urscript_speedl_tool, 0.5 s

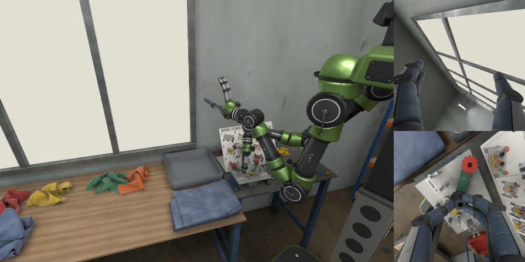R 293 785 1085, 1 100 4, 16 -4 99, 12, tips 0 -15 145, 12 14 146, -12 14 146. L 80 293 998, -58 -62 53, -46 79 41, 126, tips 0 75 145, 12 -74 147, -12 -74 147. Base. Camera 924, 0 45 89, 100 1 0

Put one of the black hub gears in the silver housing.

speedl(in_tool([0.000, -0.003, 0.020, 0.00, 0.00, 0.00]), a=5) # right
rq_move(255) # right
set_thumb([0.000, 0.000, 0.000]) # right
set_index([0.000, 0.000, 0.000]) # right
set_middle([0.000, 0.000, 0.000]) # right
speedl(in_tool([0.000, 0.000, 0.000, 0.00, 0.00, 0.00]), a=5) # left
rq_move(0) # left
set_thumb([0.000, 0.000, 0.000]) # left
set_index([0.000, 0.000, 0.000]) # left
set_middle([0.000, 0.000, 0.000]) # left
set_base([0.000, 0.000, 0.000])
